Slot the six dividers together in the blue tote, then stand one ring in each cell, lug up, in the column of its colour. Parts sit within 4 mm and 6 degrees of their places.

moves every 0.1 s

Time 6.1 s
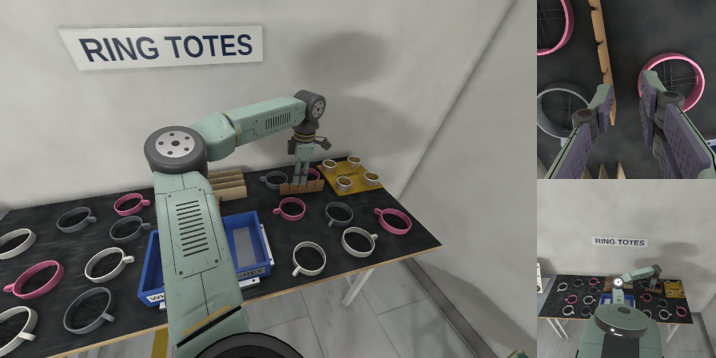C539 R528611388499600499508499400026e462551325 E487540

R519512520501490499500
R512508513501494500500
R505504507501497500500
hold
hold
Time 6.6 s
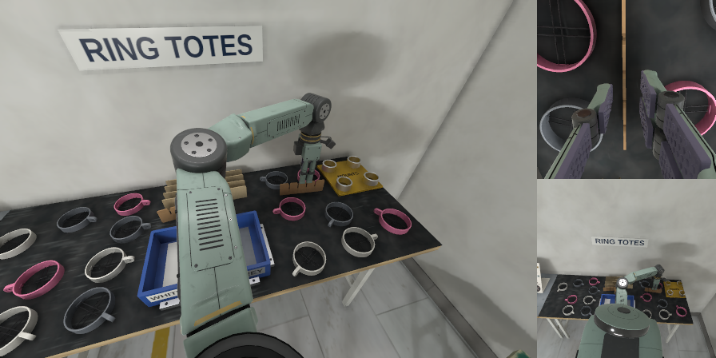C539 R533614393500600499516500401026e470553329 E487540

hold
R499505500
R499510500
R499515501
R499516501500499500500
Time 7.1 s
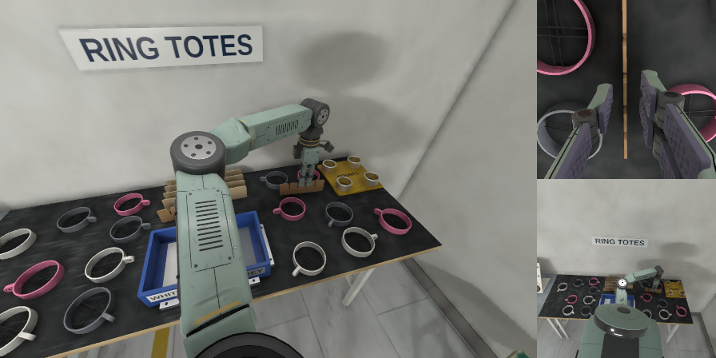C539 R532618393500600500516500401026e469555329 E487540

R498515500
R498510500
R500505501
hold
R500500500
hold
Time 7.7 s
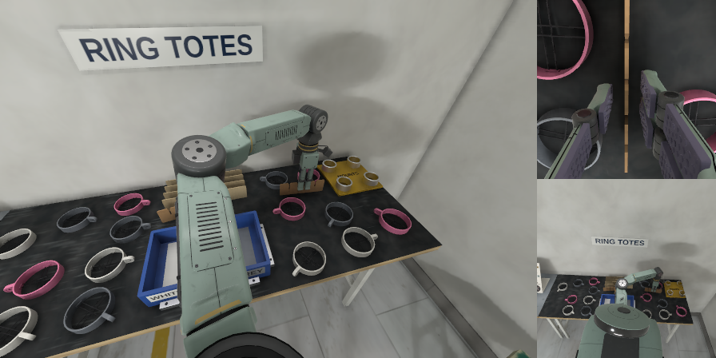C539 R532622393500600500517500401026e468557329 E487540

hold
hold
R500500500500500500474
hold
hold
hold
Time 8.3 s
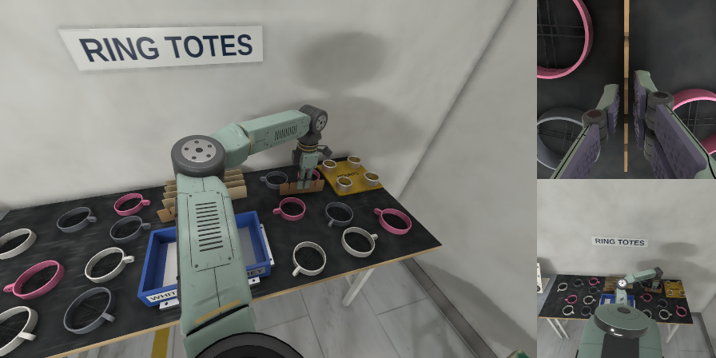C539 R532622393500600500517500401009e468557329 E487540

hold
hold
R500495500
R500487500
R497476496501497500500
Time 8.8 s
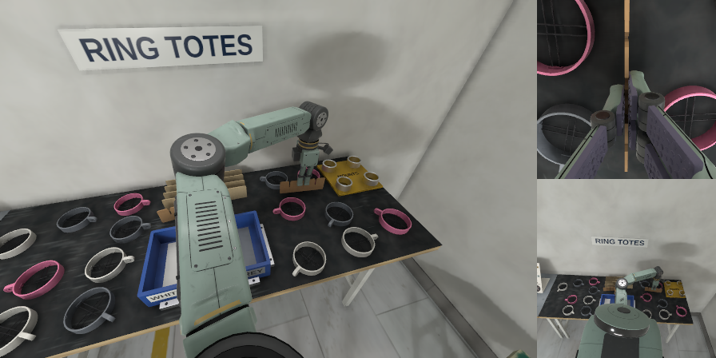C539 R532618393500600500517500401002e468556329 E487540

R491467490502492500500
R481466480503485501500
R472473469504477502500e464483477
R465480462505471502500e456494474
R463484460505468503500e458497473
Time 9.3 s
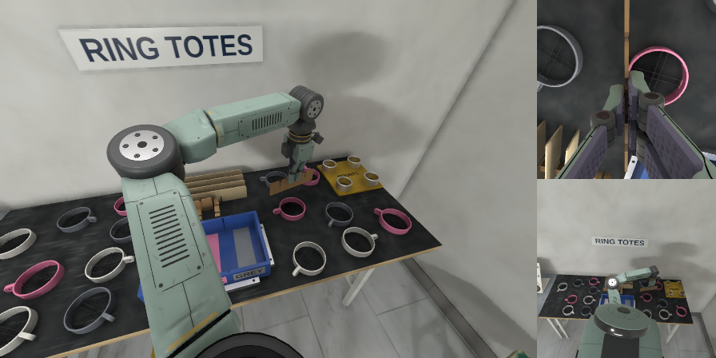C539 R519603379496600508552509415002e453547319 E487540

R463488460504468504500e465497474
R463490460503468505500e468497473
R463493461503469505500e473491471
R463495460503469506500e477484468
R463498459502469506500e480485469
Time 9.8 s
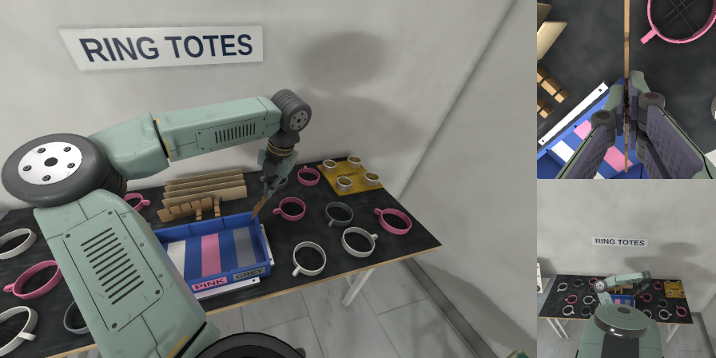C539 R499599357482598509589521459002e437543302 E487540

R464501460501469506500e479499474
R465502462500470506500e481502476
R465504462500470506500e484496473
R467504464500472506500
R472505468499476505500
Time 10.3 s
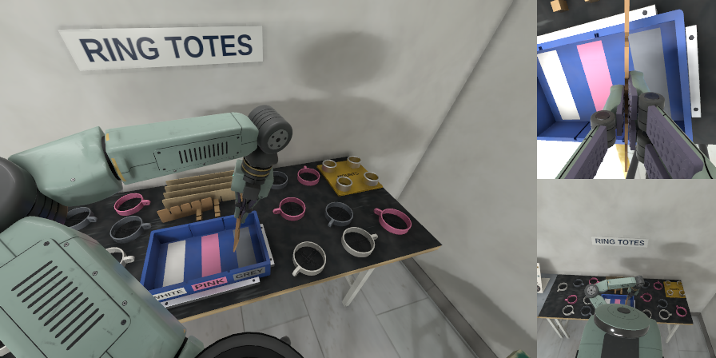C539 R481601337469595498595531509002e427540287 E487540

R478505475498481504500
R485503484499487503500
R492501491499493502500
R497501496
hold
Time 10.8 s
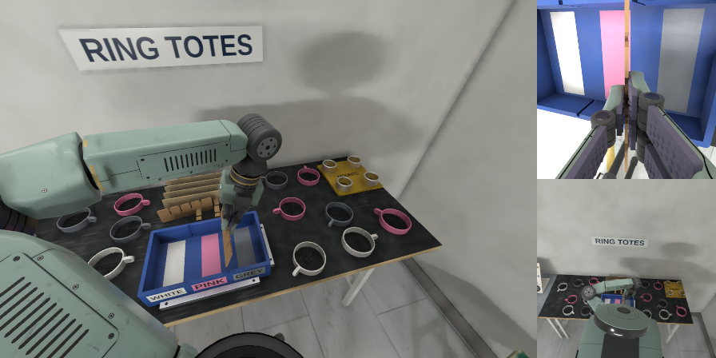C539 R476602330467594491591534524002e425538280 E487540

R500500500500500500500
hold
R501504500
R502512499500499500500
R502515499
R502511500
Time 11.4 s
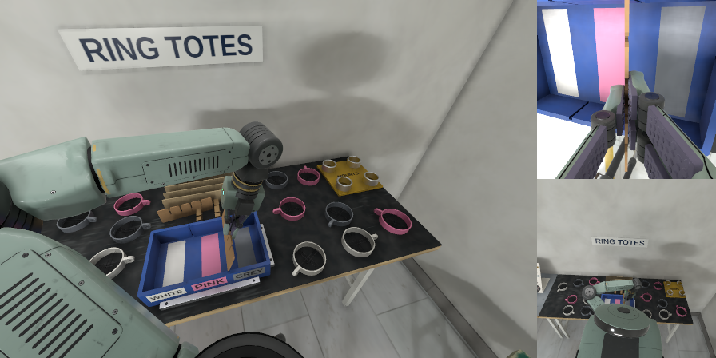C539 R477607330467594491590535525002e425539281 E487540

R501506500
R501504500
R500503500
R500503500
R500502500501500498500
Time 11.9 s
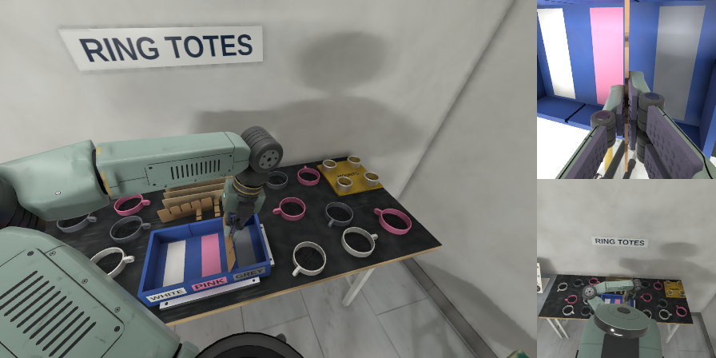C539 R477608330467594491590535525002e425540282 E487540

R498502500502500495500
R497502499503500492500
R495501499503500489500
R494501498503500487500
R493502498504500486500
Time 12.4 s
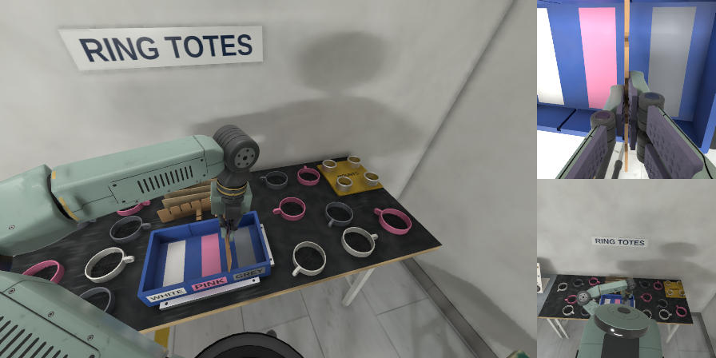C539 R474608329484599496595516526002e418546272 E487540

R494503498504500486500
R494504498503500487500
R496504499502500491500
hold
hold
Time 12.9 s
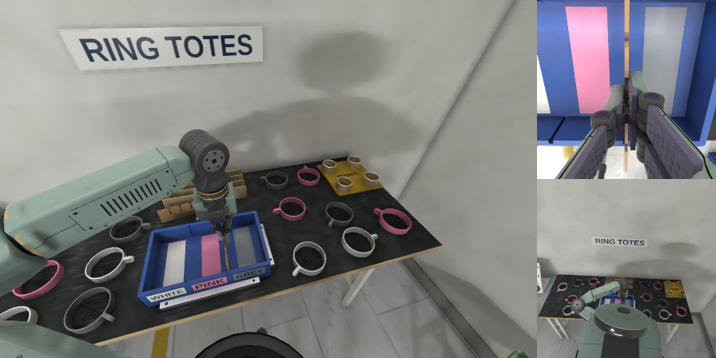C539 R472610328500600500596500527002e412556261 E487540

hold
R500508500
R500516500
R500522500
R500523499e497514501
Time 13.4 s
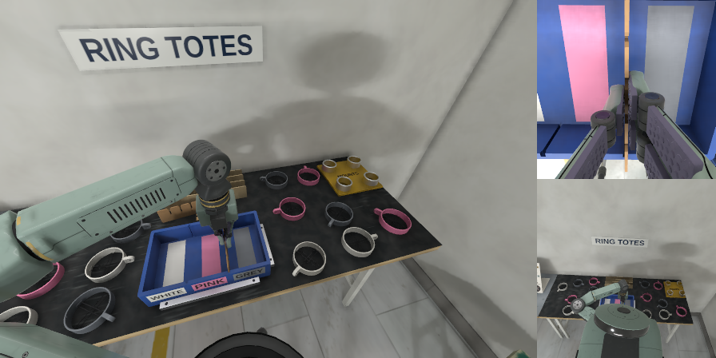C539 R472616329500600500596500527002e412558262 E487540

R500520500
R500514500
R500507500
hold
hold
R500500500
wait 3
